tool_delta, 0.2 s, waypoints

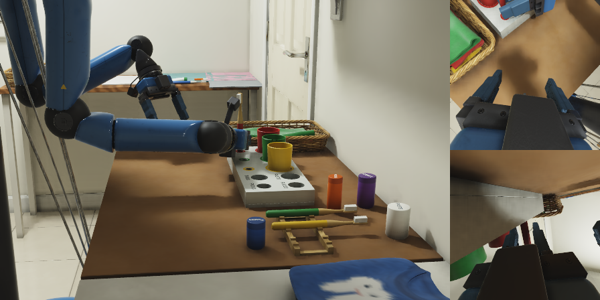R 41 378 1439, 32 26 91, -94 0 33, 33. L -152 341 1517, 40 82 -41, -71 -1 -70, 94. Base. Camera 447, 0 27 96, 100 0 0

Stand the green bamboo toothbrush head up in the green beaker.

R492499484494499499500 L500500500 B500500500
